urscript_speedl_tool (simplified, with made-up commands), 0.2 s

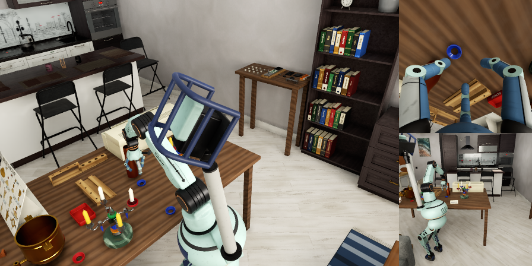R -433 1075 1387, 0 100 -1, -49 -1 -87, 65, tips 0 -41 147, 35 20 146, -35 20 147. Base. Camera 1230, -3 52 85, 100 6 0

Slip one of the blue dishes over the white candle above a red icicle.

speedl(in_tool([-0.073, -0.103, 0.190, 0.02, -0.01, -0.01]), a=5)
rq_move(138)
set_thumb([0.000, 0.000, 0.000])
set_index([0.000, 0.000, 0.000])
set_middle([0.000, 0.000, 0.000])
set_base([0.000, 0.000, 0.00])
